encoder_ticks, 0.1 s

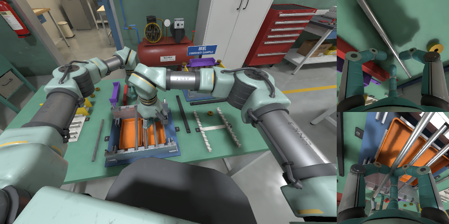R joints 90 -7 -90 91 -130 108 134, 416 151 891, 11 4 -99, -35 94 0, 6, tips 0 -15 131, 6 7 131, -6 7 130. L joints 86 30 -96 48 -118 99 -93, 647 324 824, 0 0 -100, 17 -99 0, 30, tips 0 23 133, 20 -12 133, -20 -12 132. Torso joints 302. Base. Camera 104 18 1334, 65 13 -75, 19 -98 0
3078,1963,1024,3087,564,3271,3577,6,0,-15,131,6,7,131,-6,7,130,3029,2393,959,2591,707,3170,989,30,0,23,133,20,-12,133,-20,-12,132,302,0,0,2048

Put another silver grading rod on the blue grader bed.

3078,1962,1026,3076,571,3275,3573,0,0,-6,126,-2,-1,122,1,-1,122,3028,2391,961,2589,709,3169,985,30,0,23,133,20,-12,133,-19,-12,132,302,0,0,2048
